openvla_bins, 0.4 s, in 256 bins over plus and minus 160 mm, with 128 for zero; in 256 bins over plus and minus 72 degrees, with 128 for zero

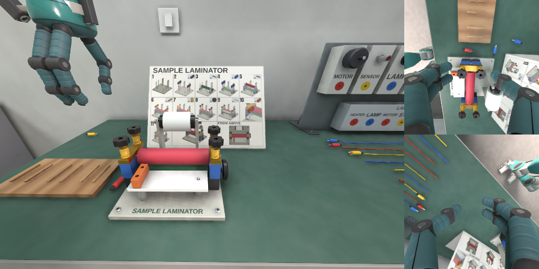R 384 -48 181, -1 90 44, -70 31 -64, 34, tips 0 -26 145, 12 25 147, -12 25 147. L -208 -82 259, -2 89 45, 2 -45 89, 65, tips 0 42 145, 12 -41 146, -12 -40 146. Base. Head 0 26. Camera 265, 0 -90 -44

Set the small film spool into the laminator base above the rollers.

128 128 128 128 128 128 69 128 128 128 128 128 128 128 128 128 86 132 102 128 128 128 132 128 128 128 128 128 128 128 128 128 128 128 128 128 128
